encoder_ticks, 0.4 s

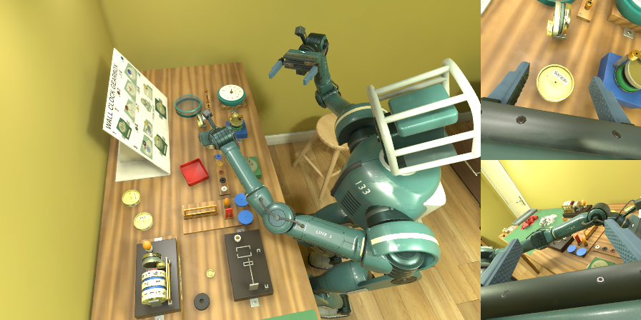R joints 17 63 44 124 -51 72 2, 317 -281 317, 50 86 -7, 83 -50 -23, 110. L joints 80 -17 -62 45 -108 57 -15, 570 -259 58, 26 -69 -67, -93 -36 0, 80. Torso joints 250. Base. Camera 450 525 912, 1 -62 -79, -100 -4 2
2241,2766,2550,3456,1471,2865,2072,110,2964,1850,1337,2556,825,2702,1882,80,250,0,0,2048

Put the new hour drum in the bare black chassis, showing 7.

2241,2766,2550,3456,1471,2866,2071,110,2954,1850,1334,2554,822,2693,1878,80,250,0,0,2048
